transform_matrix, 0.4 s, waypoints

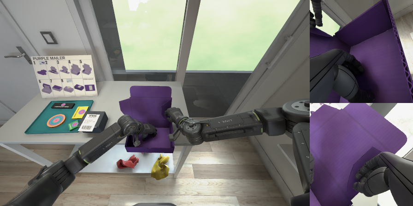R 515 -68 928, 46 19 -86, 80 33 50, 4, tips 13 31 104, 18 50 105, 4 47 105, -10 48 102, -23 49 92. L 459 30 814, 0 1 -100, -48 87 1, 45, tips 11 -7 104, 16 -63 104, 3 -66 104, -11 -71 102, -23 -72 92. Base. Head 0 45. Camera 132 0 1416, 71 0 -71, 0 -100 0
right matrix: -0.379 0.800 0.465 0.515 0.925 0.328 0.191 -0.068 0.001 0.503 -0.865 0.928; gripper: 0.004; thumb: 0.013 0.031 0.104; index: 0.018 0.050 0.105; middle: 0.004 0.047 0.105; ring: -0.010 0.048 0.102; little: -0.023 0.049 0.092
left matrix: -0.875 -0.484 0.000 0.459 -0.484 0.875 0.013 0.030 -0.006 0.012 -1.000 0.814; gripper: 0.045; thumb: 0.011 -0.007 0.104; index: 0.016 -0.063 0.104; middle: 0.003 -0.066 0.104; ring: -0.011 -0.071 0.102; little: -0.023 -0.072 0.092
base: 0.000 0.000 0.000
head: -0.001 0.785

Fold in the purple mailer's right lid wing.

right matrix: -0.380 0.800 0.465 0.518 0.925 0.329 0.190 -0.068 -0.001 0.502 -0.865 0.927; gripper: 0.005; index: 0.018 0.048 0.105; middle: 0.004 0.049 0.106; little: -0.023 0.050 0.092
left matrix: -0.877 -0.481 -0.011 0.457 -0.481 0.876 0.022 0.029 -0.001 0.024 -1.000 0.804; gripper: 0.047; thumb: 0.012 -0.010 0.104; index: 0.017 -0.069 0.105; middle: 0.003 -0.070 0.105
head: -0.001 0.784
